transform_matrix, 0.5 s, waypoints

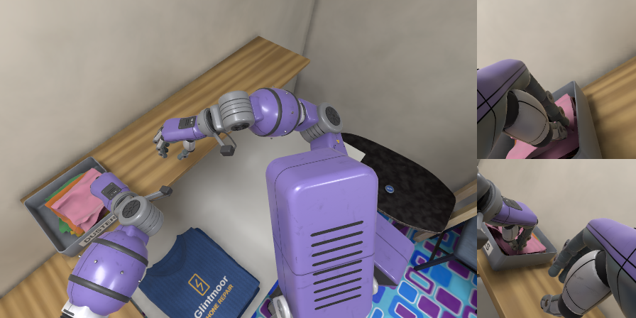R 528 -55 1288, 27 22 -94, 74 57 35, 24, tips 15 27 124, 21 66 125, 4 67 125, -12 67 122. L 624 101 1198, 49 3 -87, -87 -6 -49, 0, tips 14 -41 124, 22 -51 126, 4 -50 126, -13 -47 122. Base. Camera 157 121 1826, 36 -42 -83, -76 -65 0
right matrix: -0.612 0.743 0.270 0.528 0.791 0.572 0.220 -0.055 0.009 0.348 -0.938 1.288; gripper: 0.024; thumb: 0.015 0.027 0.124; index: 0.021 0.066 0.125; middle: 0.004 0.067 0.125; ring: -0.012 0.067 0.122
left matrix: 0.066 -0.868 0.492 0.624 -0.998 -0.060 0.028 0.101 0.005 -0.493 -0.870 1.198; gripper: 0.000; thumb: 0.014 -0.041 0.124; index: 0.022 -0.051 0.126; middle: 0.004 -0.050 0.126; ring: -0.013 -0.047 0.122
base: 0.000 0.000 0.000

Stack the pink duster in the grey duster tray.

right matrix: -0.608 0.746 0.272 0.528 0.794 0.567 0.219 -0.055 0.009 0.349 -0.937 1.288; index: 0.021 0.067 0.125
left matrix: 0.066 -0.867 0.494 0.624 -0.998 -0.056 0.035 0.101 -0.003 -0.495 -0.869 1.198; gripper: 0.025; thumb: 0.015 -0.027 0.124; index: 0.021 -0.067 0.125; middle: 0.004 -0.066 0.126; ring: -0.013 -0.065 0.122
